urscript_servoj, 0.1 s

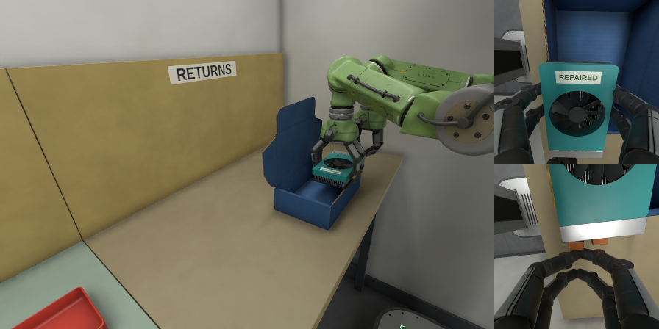R joints -9 -27 36 95 132 131 146, 371 -156 895, 0 -2 -100, 100 -9 0, 0, tips 18 1 142, 18 10 142, -18 5 146, -18 -4 145. L joints -31 -6 27 84 132 132 -17, 405 -1 898, 0 0 -100, 100 0 0, 89, tips 19 54 147, 18 -51 147, -18 -51 146, -18 54 147. Torso joints 833. Base. Camera 196 630 1207, 60 -69 -41, -77 -63 -7
servoj([-0.1556, -0.4636, 0.6252, 1.6510, 2.2965, 2.2819, 2.5506]) # right
rq_move(255) # right
set_thumb([0.018, 0.001, 0.142]) # right
set_index([0.018, 0.010, 0.142]) # right
set_middle([-0.018, 0.005, 0.146]) # right
set_ring([-0.018, -0.004, 0.145]) # right
servoj([-0.5486, -0.1085, 0.4724, 1.4602, 2.3021, 2.3024, -0.2962]) # left
rq_move(74) # left
set_thumb([0.019, 0.054, 0.147]) # left
set_index([0.018, -0.051, 0.147]) # left
set_middle([-0.018, -0.051, 0.146]) # left
set_ring([-0.018, 0.054, 0.147]) # left
set_torso([0.833])
set_base([0.000, 0.000, 0.0000])

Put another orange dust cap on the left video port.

servoj([-0.1786, -0.4534, 0.6295, 1.6348, 2.2999, 2.2778, 2.4926]) # right
set_thumb([0.018, 0.010, 0.134]) # right
set_index([0.018, -0.006, 0.132]) # right
set_middle([-0.018, -0.021, 0.126]) # right
set_ring([-0.018, 0.021, 0.126]) # right
servoj([-0.5531, -0.1105, 0.4706, 1.4646, 2.3000, 2.2956, -0.2863]) # left
rq_move(105) # left
set_thumb([0.019, 0.021, 0.144]) # left
set_index([0.017, -0.003, 0.137]) # left
set_middle([-0.019, -0.002, 0.135]) # left
set_ring([-0.019, 0.004, 0.137]) # left
set_base([0.000, 0.000, -0.0002])
